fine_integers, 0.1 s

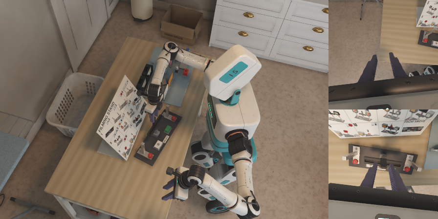R 441 -88 198, 0 0 -100, -55 -83 0, 36. L 429 428 381, 43 -8 -90, -20 -98 -1, 39. Base. Camera 507 923 1780, -7 -56 -83, -100 10 2
44094,-8774,19757,-30046,9089,-65,3611,42943,42793,38060,30095,-3099,6879,3852,0,0,0

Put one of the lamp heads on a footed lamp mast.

44254,-9780,23257,-30062,9079,-52,3611,42926,42777,38053,30094,-3098,6879,3852,-20,-1,0
